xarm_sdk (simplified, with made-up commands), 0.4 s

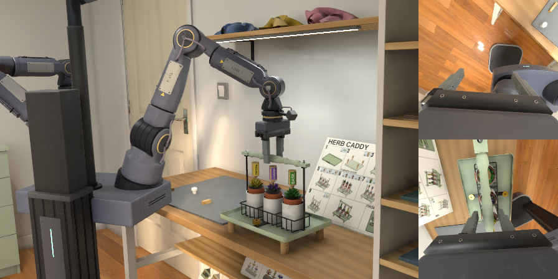R 136 -598 255, 0 0 -100, -87 49 0, 45. L 221 269 338, 0 0 -100, 0 -100 0, 110. Base. Camera -1239 -980 564, 90 39 -17, 39 -92 -4
right.set_servo_cartesian([136.4, -597.5, 255.4, 179.9, 0.2, -119.5])
right.set_gripper_position(351)
left.set_servo_cartesian([221.1, 268.9, 338.1, -179.9, 0.1, 0.0])
left.set_gripper_position(850)
base.move(0.0, 0.0, 0.0)

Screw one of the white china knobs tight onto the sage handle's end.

right.set_servo_cartesian([136.4, -598.1, 267.1, 180.0, 0.2, -119.4])
left.set_servo_cartesian([221.2, 268.8, 338.1, -180.0, 0.1, 0.0])
